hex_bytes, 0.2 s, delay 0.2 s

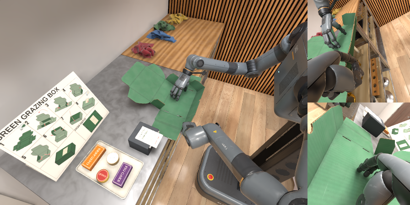R 172 738 731, -3 100 0, -66 -2 -75, 89, tips 17 -6 123, 28 99 125, 6 100 124, -17 99 121. L 178 728 413, 0 100 4, -6 4 -100, 0, tips 35 -77 94, 30 -110 120, 6 -40 65, -13 -37 59. Base. Camera 1555, 0 75 67, 100 1 0

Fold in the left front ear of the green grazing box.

8008008008008008003A880A80E7FE8008008008007F47FC80080080072074477879F7FC8A0FFF800800800800800800800800800800800800800800800
